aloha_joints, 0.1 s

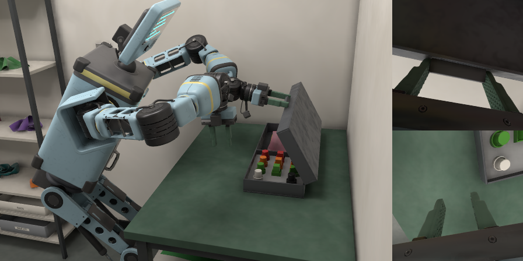R joints 137 47 -91 113 99 -94 -9, 482 -205 166, 8 -1 -100, 96 -25 8, 40. L joints 145 10 -120 89 21 -53 -69, 721 -17 246, 96 -23 -18, 24 97 0, 80. Torso joints 343. Base. Camera 493 -1457 718, -7 92 -37, 100 6 -5
[2.524, 0.181, -2.093, 1.554, 0.360, -0.920, -1.197, 0.73, 2.389, 0.812, -1.596, 1.971, 1.726, -1.632, -0.155, 0.37, 0.343, 0.000, 0.000, 0.000]

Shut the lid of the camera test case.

[2.533, 0.204, -2.095, 1.637, 0.358, -0.969, -1.192, 0.67, 2.389, 0.813, -1.596, 1.974, 1.726, -1.632, -0.154, 0.37, 0.343, 0.000, 0.000, 0.000]
